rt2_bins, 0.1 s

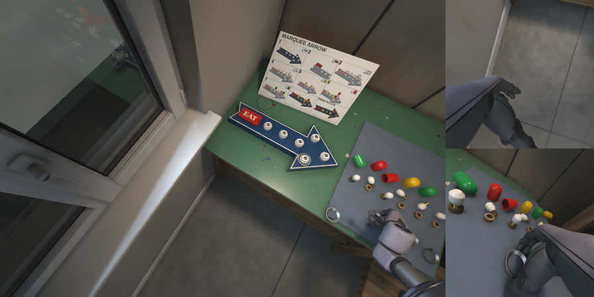R 88 -630 826, 0 0 -100, 20 -98 0, 60, tips 15 9 124, 24 84 125, 5 84 126, -11 40 66, -27 38 59. L -167 257 660, -79 -9 -61, -61 -3 79, 96, tips 15 12 123, 26 -105 124, 5 -106 125, -16 -106 122, -40 -102 103. Base. Camera 214 -15 1733, 35 -10 -93, -27 -96 0

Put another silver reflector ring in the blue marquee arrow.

0 128 128 128 128 128 128 161 128 131 128 128 125 128 128 125 128 128 128 128 128 128 128 128 128 128 128 128 128 0 128 128 128 128 128 128 128 128 128 128 128 128 128 128 128 128 128 128
